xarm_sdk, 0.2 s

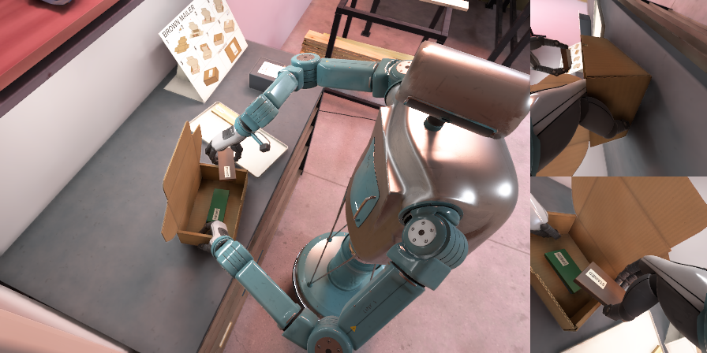R 549 -59 131, 1 -5 -100, 97 24 0, 44, tips 15 17 124, 22 76 125, 4 77 125. L 581 173 22, 65 3 -76, -3 100 2, 4, tips 15 -33 124, 20 -51 125, 5 -52 125. Base. Camera 397 540 957, 2 -56 -83, -99 -12 5
right.set_servo_cartesian([548.9, -58.7, 131.0, -180.0, 3.2, 104.0])
right.set_gripper_position(392)
right.move_thumb(15.1, 17.1, 124.4)
right.move_index(21.7, 76.0, 125.3)
right.move_middle(3.7, 76.6, 125.5)
left.set_servo_cartesian([580.7, 173.2, 22.1, 178.5, 40.8, -179.2])
left.set_gripper_position(34)
left.move_thumb(14.5, -32.8, 123.9)
left.move_index(19.8, -51.1, 125.4)
left.move_middle(4.6, -52.3, 124.8)
base.move(0.0, 0.0, 0.0)

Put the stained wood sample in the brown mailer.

right.set_servo_cartesian([553.1, -9.6, 124.6, -180.0, 3.2, 99.0])
right.set_gripper_position(264)
right.move_thumb(17.5, 43.7, 118.2)
right.move_index(21.1, 59.7, 122.2)
right.move_middle(3.9, 66.5, 123.2)
left.set_servo_cartesian([581.2, 173.2, 21.7, 178.6, 41.2, -179.2])
left.set_gripper_position(0)
left.move_thumb(18.8, -59.7, 112.9)
left.move_index(19.5, -33.8, 117.4)
left.move_middle(4.8, -46.4, 121.9)
